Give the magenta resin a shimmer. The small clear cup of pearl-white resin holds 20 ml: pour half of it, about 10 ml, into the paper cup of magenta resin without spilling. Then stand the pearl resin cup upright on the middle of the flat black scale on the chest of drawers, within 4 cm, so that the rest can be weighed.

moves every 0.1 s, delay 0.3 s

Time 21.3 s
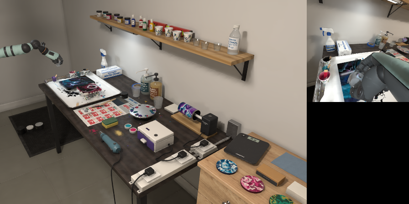C527 R297686787502591542600500496033t514521624i523570625m505569625r488543556l472540551e192653734

B526502500
B531503500
B536503499
B541503499
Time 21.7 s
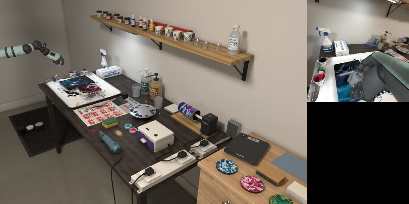C527 R302686781502591542600500495033t514521624i523570625m505569625r488543556l472540551e196653730

B545503500
B549503500
B553504499
B557505499
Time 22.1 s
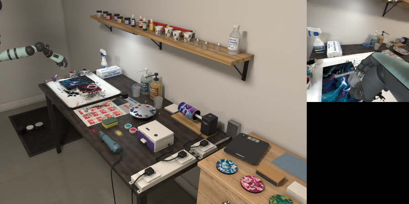C527 R312686770502591542600500495033t514521624i523570625m505569625r488543556l472540551e207653718

B560505500
B563504500
B565504499
B567505499
